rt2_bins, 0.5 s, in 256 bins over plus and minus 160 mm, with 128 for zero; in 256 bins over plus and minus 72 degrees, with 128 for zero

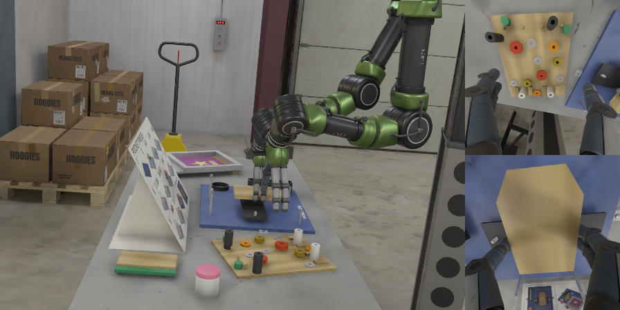R 458 81 72, 0 1 -100, -34 94 1, 98, tips 0 -57 145, 12 59 147, -12 59 147. L 356 359 155, 0 0 -100, 49 -87 0, 126, tips 0 75 145, 12 -74 147, -12 -74 147. Base. Camera 101 1660 587, 26 -93 -24, -95 -29 8

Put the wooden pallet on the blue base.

0 128 127 124 128 128 128 86 128 128 128 128 128 128 128 128 128 128 128 128 128 128 128 0 128 128 128 128 128 128 128 128 128 128 128 128
